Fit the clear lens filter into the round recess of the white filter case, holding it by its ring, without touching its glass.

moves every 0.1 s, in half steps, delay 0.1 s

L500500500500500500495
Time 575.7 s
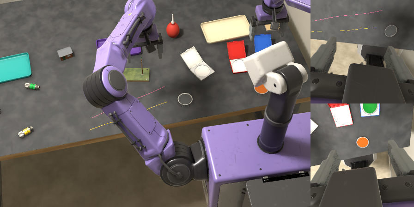C555 R587840558500600500599500515094e645774498 L482832530500600500599500515094e462764450

L508506499500498500500
L522518496500494500495
L544534495500486500500
L564550494500480500495
L580564492500476500500
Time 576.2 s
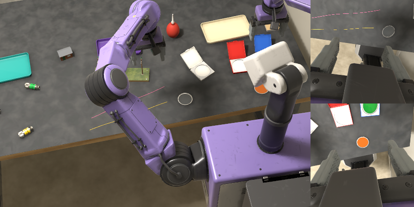C555 R587840558500600500599500515094e644774498 L488837530500600500598500522079e465762452

L590578490500472500495e537494536
L590588490500470500500
L588594490500468498500
L580602490502470498500
L574608491502470498500e554516556
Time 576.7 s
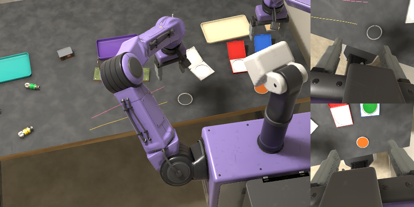C555 R587840558500600500599500515094e644774498 L507856528500600499590500543074e475762462

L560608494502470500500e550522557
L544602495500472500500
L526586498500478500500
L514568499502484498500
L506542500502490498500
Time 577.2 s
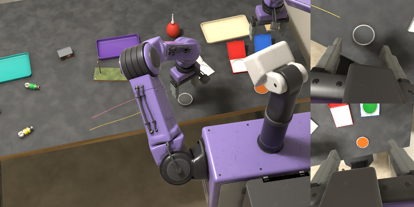C555 R587840559500600500599500515094e645774498 L516876527499600499581501558074e484766471

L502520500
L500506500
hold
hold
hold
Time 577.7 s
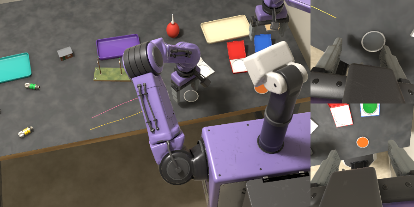C555 R587840558500600500599500515094e645774498 L516880527500600500579500561074e485768474

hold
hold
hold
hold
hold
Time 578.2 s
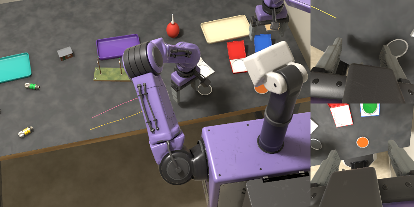C555 R587840558500600500599500515094e645774498 L516880527500600500579500561074e485768474

L515502507
L529504516
L548508529
L559510536
L565516538e542532533
L565518538500500500496e542536533
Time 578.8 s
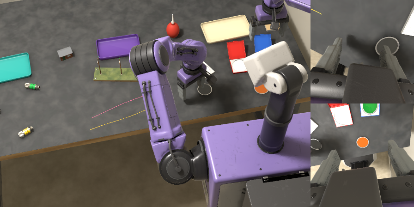C555 R587840558500600500599500515094e645774498 L523881531500600500579500561074e491771478

L554524532
L542526525502500500493
L525528514
L513522507
L502516502500500500494
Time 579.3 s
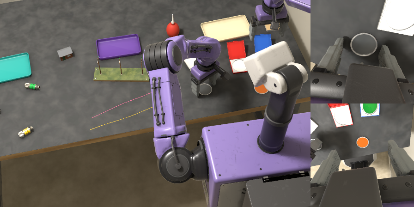C555 R587840559500600500599500515094e645774498 L534887538500600500579500561067e499778484

L498508500
hold
L500502500
L500500500500500500493
hold
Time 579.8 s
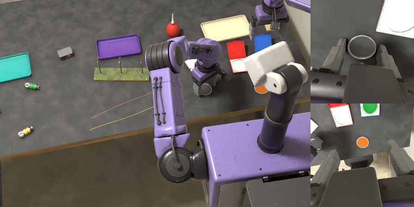C555 R587840558500600500599500515094e645774498 L535889538500600500579500561054e500779485

L500500498500500500493
hold
hold
L500500500
hold
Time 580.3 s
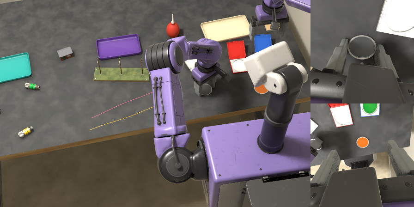C555 R587840558500600500599500515094e645774498 L535889538500600500579500561053e500779485

hold
L500486504
L499474512
L499462536
L498462560
L498474584
L496490592e512562529
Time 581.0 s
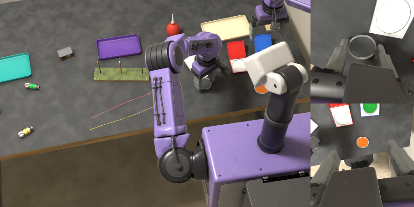C555 R587840558500600500599500515094e645774498 L534883545500600500579500561053e500781486

L496506581
L496512558
L498512532
hold
hold
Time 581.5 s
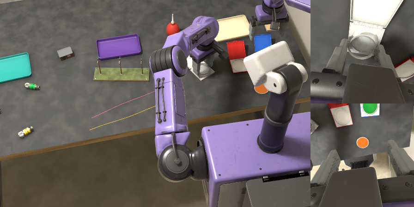C555 R587840559500600500599500515094e645774498 L534884559500600499579501561053e503791490

hold
L500506502
L498512504
L500514504
L500512502
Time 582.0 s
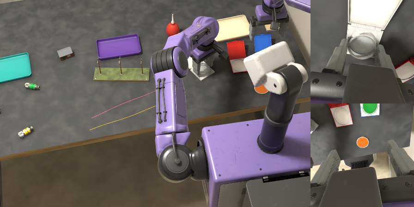C555 R587840558500600500599500515094e645774498 L534885559500600500579500561053e503793491

L500510500
L500510500
L500510500
L500508500
hold
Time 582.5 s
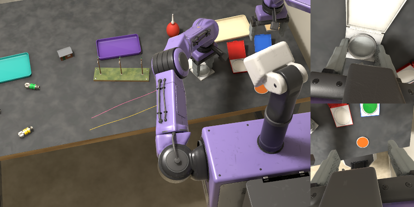C555 R587840558500600500599500515094e645774498 L534887560500600500579500561053e504794491

hold
L500502498500500500510
L500502500500500500506
hold
L500502500
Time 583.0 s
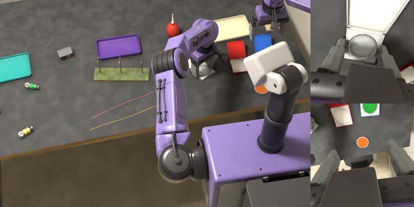C555 R587840558500600500599500515094e644774498 L534888560500600500579500561062e504794491

hold
L500498500
L500492500500500500509
L500476498
L500458496500500500526
L497436492
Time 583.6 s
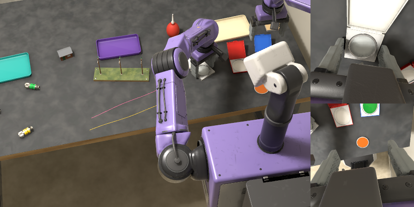C555 R587840559500600500599500515094e645774498 L534887560500600500579500561068e503794491

L497420486
L497412482e480442475
L497416480
L497444486
hold
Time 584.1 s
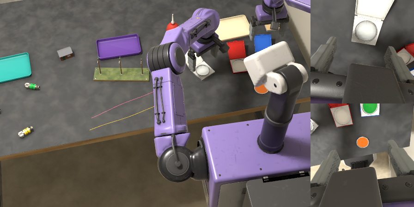C555 R587840558500600500599500515094e644774498 L533870557500600500579500561094e500782487

L500494498
hold
hold
hold
hold
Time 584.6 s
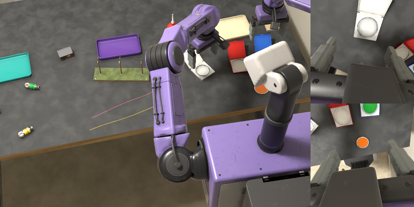C555 R587840559500600500599500515094e645774498 L533867556500600500579500561094e500780485

hold
hold
hold
hold
hold
